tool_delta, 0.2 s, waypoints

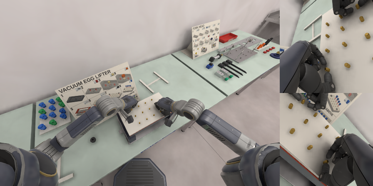R 125 573 305, -1 100 9, -64 -8 77, 4, tips 17 33 105, 18 62 107, 7 43 74, -10 40 65, -21 39 59. L -51 572 317, 0 100 9, -65 6 -76, 10, tips 17 -29 106, 18 -63 107, 6 -44 74, -10 -40 66, -22 -39 60. Base. Head 0 52. Camera 675, 0 79 61, 100 0 0

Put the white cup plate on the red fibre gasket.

R500499502500500500507t500494504i500501500m500500500r500500501l500500500 L501500502500500500502t500503502i500500500m500500500r500500500l500500500 B500500500 E500499
